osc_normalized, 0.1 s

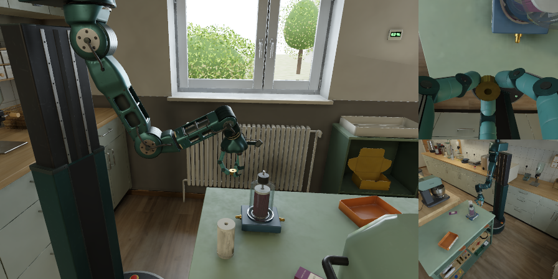R 436 244 177, 0 0 -100, -21 -98 0, 21, tips 0 -19 150, 16 9 151, -17 10 151. Base. Camera 680 -601 640, -35 87 -35, 93 38 0

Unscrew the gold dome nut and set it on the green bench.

[-0.051, 0.017, -0.139, 0.001, -0.002, -0.012, 0.92, 0.000, 0.000, 0.000, 0.000, 0.000, 0.000, 0.000, 0.000, 0.000, 0.000, 0.000, 0.000]
